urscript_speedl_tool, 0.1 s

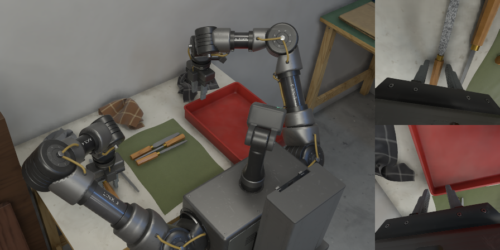R 79 1090 1316, 0 100 0, 60 0 -80, 40. L -219 1195 949, 0 100 0, 84 0 54, 40. Base. Camera 1212, 2 69 72, 100 -3 0

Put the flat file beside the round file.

speedl(in_tool([0.000, 0.000, 0.000, 0.00, 0.00, 0.00]), a=5) # right
rq_move(162) # right
speedl(in_tool([0.000, 0.000, 0.000, 0.00, 0.00, 0.00]), a=5) # left
rq_move(254) # left
set_base([0.000, 0.000, 0.00])
